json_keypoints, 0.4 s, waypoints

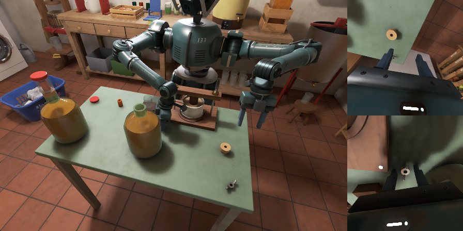R 470 -8 778, 7 -13 -99, 88 48 0, 44. L 463 364 928, 23 5 -97, -21 98 0, 60. Base. Camera 995 253 1400, -68 -26 -69, -37 93 2
{"right": {"points": [461.1, 8.5, 896.1, 441.8, -23.0, 777.5, 498.2, 7.9, 777.6]}, "left": {"points": [434.6, 357.7, 1044.4, 454.2, 403.0, 927.9, 471.2, 324.3, 928.0]}, "base": [0.0, 0.0, 0.000]}

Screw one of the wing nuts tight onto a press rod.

{"right": {"points": [461.3, 9.7, 894.9, 459.3, -13.2, 776.5, 480.6, -1.5, 776.4]}, "left": {"points": [434.7, 357.6, 1044.4, 454.3, 402.9, 927.9, 471.3, 324.2, 927.9]}, "base": [-0.2, 0.0, 0.000]}
